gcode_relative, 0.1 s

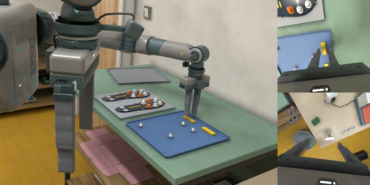R 394 -456 321, 0 0 -100, 0 -100 0, 128. L 703 342 43, 0 0 -100, 82 57 0, 31. Base. Camera 504 -920 595, -2 93 -36, 100 5 7

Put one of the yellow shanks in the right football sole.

T2 G91 G1 X-0.9 Y0.1 Z-4.5
